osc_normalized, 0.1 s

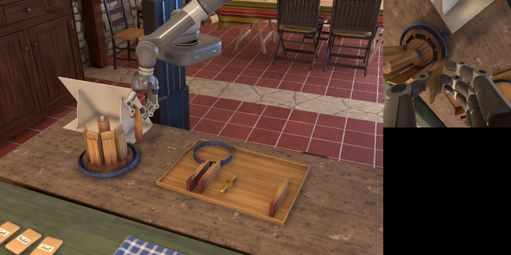R 197 -405 209, -6 -18 -98, 30 93 -19, 12, tips 0 -40 176, 30 4 174, 0 -5 166, -30 4 174. Base. Camera 1410 -1296 957, -62 61 -49, 71 71 -2

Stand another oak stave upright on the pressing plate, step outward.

[-0.056, -0.063, -0.033, 0.006, 0.001, -0.043, 1.00, 0.000, 0.000, 0.000, 0.000, 0.000, 0.000, 0.000, 0.000, 0.000, 0.000, 0.000, 0.000, 0.000, 0.000, 0.000]
